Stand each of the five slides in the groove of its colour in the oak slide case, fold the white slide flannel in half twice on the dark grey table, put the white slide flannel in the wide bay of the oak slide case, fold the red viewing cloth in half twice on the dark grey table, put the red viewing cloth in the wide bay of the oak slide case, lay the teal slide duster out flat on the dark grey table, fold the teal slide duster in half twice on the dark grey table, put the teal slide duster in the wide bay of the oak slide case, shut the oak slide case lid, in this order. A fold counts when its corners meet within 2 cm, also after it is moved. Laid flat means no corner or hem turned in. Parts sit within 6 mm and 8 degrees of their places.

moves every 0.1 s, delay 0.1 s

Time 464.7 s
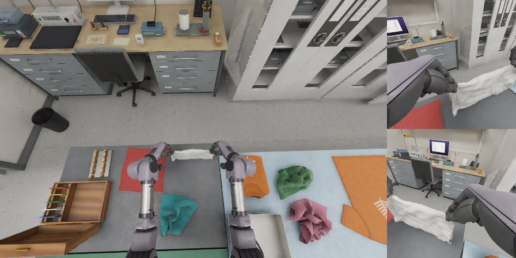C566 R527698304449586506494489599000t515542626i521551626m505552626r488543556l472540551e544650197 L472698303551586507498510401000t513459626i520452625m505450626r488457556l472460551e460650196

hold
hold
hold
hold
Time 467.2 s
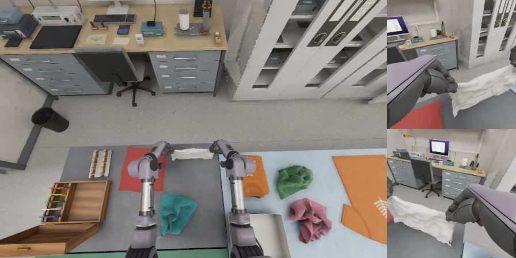C566 R527698306449586506494489599000t515542626i521551626m505552626r488543556l472540551e545650200 L472698306551586507498510401000t513459626i520452625m505450626r488457556l472460551e459650199

R500503519 L500502519
R500502519 L499502519
R500502518 L499502518
R500502515 L499502515
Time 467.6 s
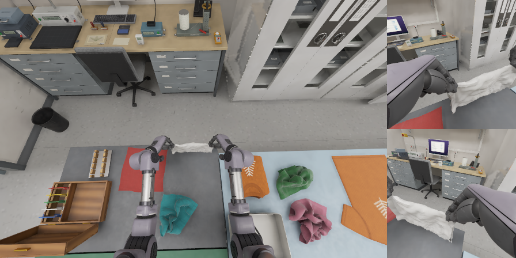C566 R527699315448585506494489599000t515542626i521551626m505552626r488543556l472540551e546650208 L472699314551586507497510401000t513459626i520452625m505450626r488457556l472460551e458650207

R500504505 L500504505501500500500
R500507495 L500507495
R500509489501501499500 L501509489501499501500
R500510489 L501509489
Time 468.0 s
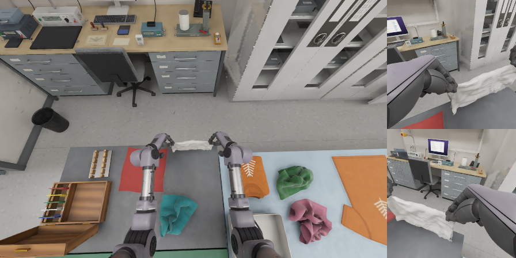C566 R527701317449586506494489599000t515542626i521551626m505552626r488543556l472540551e546650211 L472701316551585508497511401000t513459626i520452625m505450626r488457556l472460551e457650209

R500510489 L501510488501499501500
R501511487502500500500 L500511487502499500500
R501512485502501499500 L500512486
R500513486 L500512486501500501500
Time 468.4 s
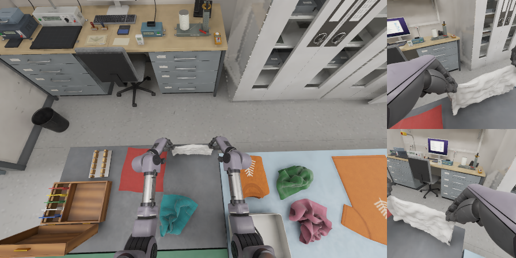C566 R527705313449586508495487599000t515542626i521551626m505552626r488543556l472540551e546650206 L472706311550586510499513401000t513459626i520452625m505450626r488457556l472460551e458650204

R500513487501501499500 L500513486501499501500
R501514485502501499500 L501514485502499501500
R501515484 L501515483502499501500
R500515483502501500500 L500515484
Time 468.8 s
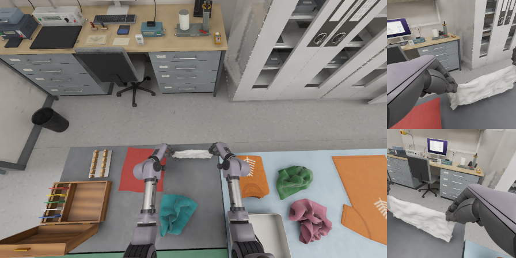C566 R527711307451586511496485599000t515542626i521551626m505552626r488543556l472540551e546650200 L472711305549586513500515401000t513459626i520452625m505450626r488457556l472460551e458650199

R501514484 L500515484501499501500
R500515483501501499500 L500514484502499501500
R501515483502501499500 L501515483
R500515483 L500515483501499501500
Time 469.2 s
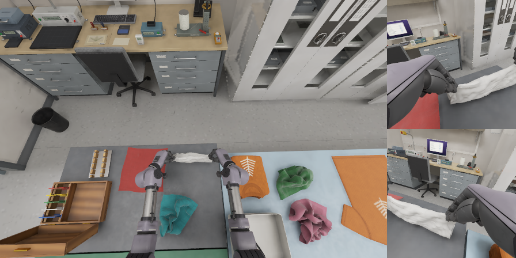C566 R527716301451586513497483599000t515542626i521551626m505552626r488543556l472540551e546650195 L472717299548587515501517401000t513459626i520452625m505450626r488457556l472460551e458650193

R501515484502501499500 L500515483502499501500
R501515483 L501514483502499501500
R500514483501501499500 L500514483502499501500
R500514484502501499500 L500514484
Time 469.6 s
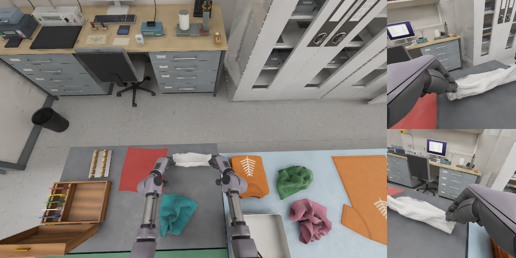C566 R528724292453587517499481598000t515542626i521551626m505552625r488543556l472540551e547649190 L472724291547587518502520402000t513459626i520452625m505450626r488457556l472460551e458649188

R500514483 L500514483501499501500
R501513483501501500500 L500513484502499501500
R501511484502501500500 L501512484
R500510485 L500510484501499500500
